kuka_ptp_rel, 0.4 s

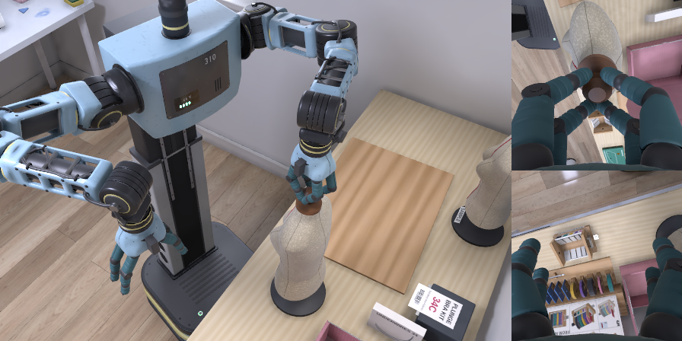R joints -23 111 31 113 110 -88 -57, 409 -347 1185, 0 0 -100, 0 100 0, 112, tips 19 -66 131, 19 66 131, -19 66 131, -19 -66 131. L joints 105 6 -88 65 102 -99 -117, 510 -13 1218, 0 0 -100, 100 4 0, 7, tips 20 11 129, 19 -12 130, -19 -5 130, -19 5 131. Torso joints 824. Base. Camera 924 -525 1996, -51 45 -74, 66 75 0

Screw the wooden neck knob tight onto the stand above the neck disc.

R: PTP_REL {A1 0.07, A2 -0.17, A3 -0.07, A4 0.01, A5 -0.11, A6 -0.05, A7 -0.08}
L: PTP_REL {A1 -1.04, A2 0.56, A3 1.66, A4 1.28, A5 -1.46, A6 -0.41, A7 -35.98}
L: GRIP(0.0)
